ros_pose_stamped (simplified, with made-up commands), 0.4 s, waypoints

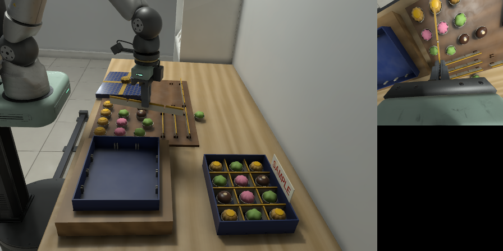R 467 -246 121, 0 0 -100, 28 96 0, 2. Base. Camera 489 -1022 528, 12 84 -52, 99 -9 8
pose: {position: {x: 0.4668, y: -0.2462, z: 0.1214}, orientation: {x: -0.142, y: -0.990, z: 0.000, w: 0.001}}
gripper: {position: 0.0018}
base: {forward: 0.0000, left: 0.0000, turn_left: 0.000}

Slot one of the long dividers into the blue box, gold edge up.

pose: {position: {x: 0.4419, y: -0.3232, z: 0.1213}, orientation: {x: -0.357, y: -0.934, z: 0.002, w: 0.002}}
gripper: {position: 0.0000}
